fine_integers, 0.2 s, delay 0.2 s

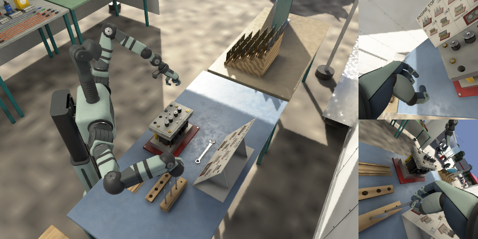R 401 -363 229, 0 2 -100, 26 97 2, 1, tips 13 33 104, 20 46 105, 5 48 105, -9 36 47. L 500 203 282, 0 0 -100, -96 29 0, 14, tips 14 -21 90, 14 -59 91, 5 -36 62, -8 -34 56. Base. Camera 285 -1114 1428, 12 66 -74, 98 -20 -1
40147,-36306,22943,4070,31140,375,145,1291,3305,10404,1957,4644,10459,543,4775,10469,-853,3573,4713,50001,20278,28205,-18680,25224,-49,1386,1385,-2092,9001,1418,-5851,9121,541,-3627,6222,-815,-3385,5556,0,0,0

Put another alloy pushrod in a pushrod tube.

40145,-33829,26898,4069,31139,374,0,1220,3835,10207,1858,4382,10351,510,4443,10343,-849,3538,4781,50002,20268,28210,-18685,25231,-71,1369,1372,-2086,9001,1400,-5771,9162,541,-3628,6233,-813,-3384,5566,-3,-9,1
